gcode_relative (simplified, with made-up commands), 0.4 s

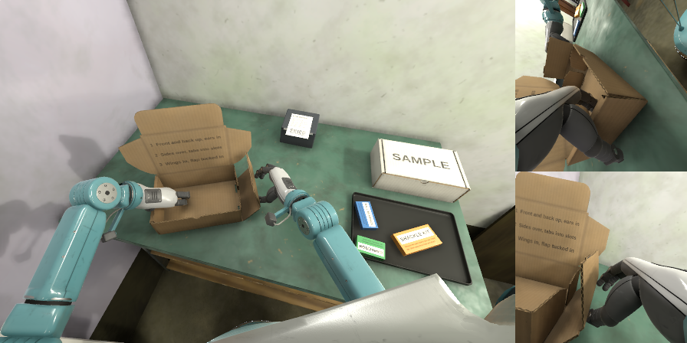R 477 -123 58, 45 46 -77, 89 -25 37, 50, tips 15 14 124, 21 79 126, 4 79 125. L 511 146 24, 44 10 -89, 0 99 11, 80, tips 15 1 124, 20 -93 125, 4 -94 126. Base. Head -15 52. Camera 110 -19 615, 60 -16 -79, -26 -97 0

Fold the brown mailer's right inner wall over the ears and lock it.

T1 G91 G1 X0.8 Y5.7 Z5.1 A-3.6 B-2.0 C1.6 S50.7
T1 M100 (index) -0.5 -0.4 -1.1
T2 G91 G1 X0.0 Y0.0 Z0.0 A0.0 B0.0 C0.0 S79.3
